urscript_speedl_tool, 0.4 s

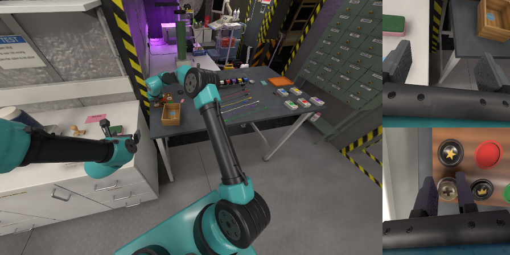R -259 564 758, -20 91 37, 88 0 47, 29. L -294 455 361, -8 39 92, 100 0 9, 94. Camera 604, 0 75 66, 100 0 0

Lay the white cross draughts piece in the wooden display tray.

speedl(in_tool([-0.008, 0.002, 0.017, 0.00, 0.00, 0.00]), a=5) # right
rq_move(190) # right
speedl(in_tool([0.000, 0.000, 0.000, 0.00, 0.00, 0.00]), a=5) # left
rq_move(0) # left
